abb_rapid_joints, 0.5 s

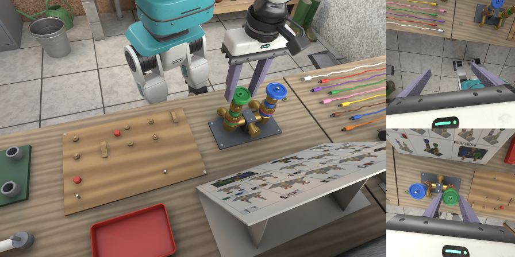R joints 108 23 -100 75 -73 92 -114, 535 -125 1022, 0 0 -100, -28 -96 0, 53. L joints 144 50 -106 108 131 -104 59, 341 228 1179, 0 0 -100, 0 -100 0, 128. Torso joints 355. Base. Camera 771 -459 1429, -43 36 -83, 57 82 6
T_ROB_R: MoveAbsJ [108.1,22.9,-100.3,74.6,-73.1,91.6,-113.5], vmax, fine, tool0;
T_ROB_R: g_MoveTo 52.6;
T_ROB_L: MoveAbsJ [144.3,50.0,-106.0,108.3,130.9,-104.5,58.8], vmax, fine, tool0;
T_ROB_L: g_MoveTo 128.0;
Set_torso [354.7];
Set_base [0.0,0.0,0.0];

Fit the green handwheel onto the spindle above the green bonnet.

T_ROB_R: MoveAbsJ [106.8,23.2,-100.8,75.5,-74.1,90.3,-113.1], vmax, fine, tool0;
T_ROB_R: g_MoveTo 42.8;
